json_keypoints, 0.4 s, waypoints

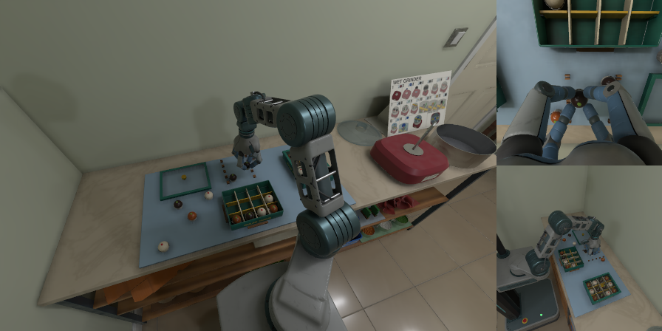R 592 -25 85, 0 0 -100, 69 72 0, 27, tips 0 -23 157, 23 0 158, 0 23 157, -24 0 157. Base. Camera 18 140 704, 66 -20 -73, -29 -96 0
{"arm": {"points": [591.1, -25.4, 205.4, 575.0, -42.5, 85.3, 608.0, -8.3, 85.4], "thumb": [0.0, -23.1, 156.7], "index": [23.4, 0.0, 157.5], "middle": [0.0, 23.4, 157.3], "ring": [-23.6, 0.0, 157.0]}, "base": [0.0, 0.0, 0.000]}

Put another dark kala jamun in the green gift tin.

{"arm": {"points": [459.4, -20.5, 217.3, 448.1, -32.3, 97.3, 470.8, -8.7, 97.3], "thumb": [0.0, -20.5, 155.8], "index": [19.3, 0.0, 155.8], "middle": [0.0, 18.5, 155.9], "ring": [-20.7, 0.0, 155.6]}}
